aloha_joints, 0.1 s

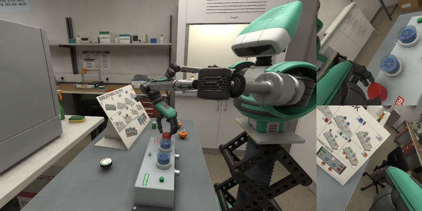R joints 99 74 -87 105 -107 65 -146, 545 -336 193, 0 0 -100, 100 0 0, 96, tips 15 -12 123, 21 106 124, 4 106 125, -13 107 122, -28 104 102. L joints 103 22 -105 72 117 -114 -157, 465 136 122, -3 -5 -100, 89 -45 0, 34, tips 20 -21 125, 25 -70 126, 5 -70 125, -10 -43 56, -22 -42 51. Torso joints 271. Base. Camera 433 799 438, 10 -95 -28, -99 -11 1
[1.791, 0.390, -1.833, 1.263, 2.035, -1.987, -2.743, 0.35, 0.020, -0.021, 0.125, 0.025, -0.070, 0.126, 0.005, -0.070, 0.125, -0.010, -0.043, 0.056, -0.022, -0.042, 0.051, 1.733, 1.297, -1.512, 1.834, -1.869, 1.136, -2.543, 1.00, 0.015, -0.012, 0.123, 0.021, 0.106, 0.124, 0.004, 0.106, 0.125, -0.013, 0.107, 0.122, -0.028, 0.104, 0.102, 0.271, 0.000, 0.000, 0.000]

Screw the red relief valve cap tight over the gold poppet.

[1.826, 0.341, -1.851, 1.158, 2.161, -1.975, -2.598, 0.41, 0.019, -0.017, 0.125, 0.024, -0.074, 0.126, 0.005, -0.074, 0.125, -0.010, -0.043, 0.057, -0.022, -0.042, 0.051, 1.732, 1.292, -1.513, 1.830, -1.870, 1.135, -2.543, 1.00, 0.015, -0.012, 0.123, 0.021, 0.106, 0.124, 0.004, 0.106, 0.125, -0.013, 0.107, 0.122, -0.028, 0.104, 0.102, 0.272, 0.000, 0.000, 0.000]
